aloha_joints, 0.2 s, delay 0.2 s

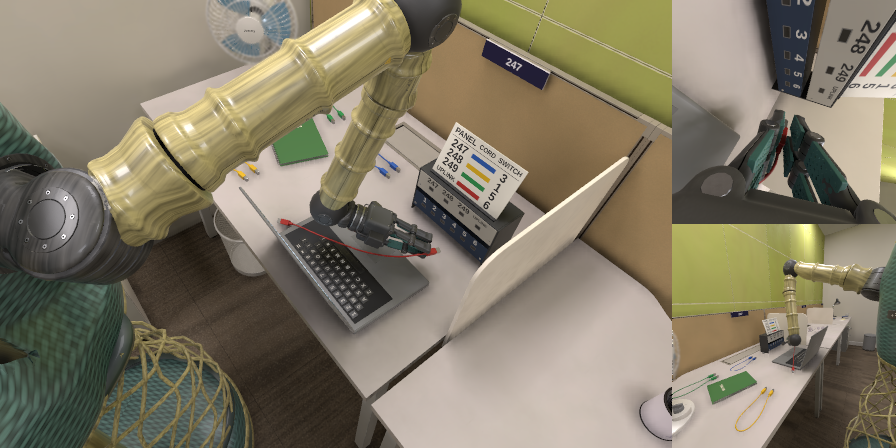R joints 119 40 -6 125 -128 -91 -87, 447 -655 90, 1 -96 -29, -1 -29 96, 11. Torso joints 668. Base. Camera -178 -601 895, 61 15 -78, 25 -97 1
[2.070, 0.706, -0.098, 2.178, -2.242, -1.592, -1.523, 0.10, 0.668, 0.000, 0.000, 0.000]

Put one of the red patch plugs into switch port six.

[1.981, 0.650, -0.196, 2.118, -2.392, -1.537, -1.644, 0.00, 0.669, 0.000, 0.000, 0.000]
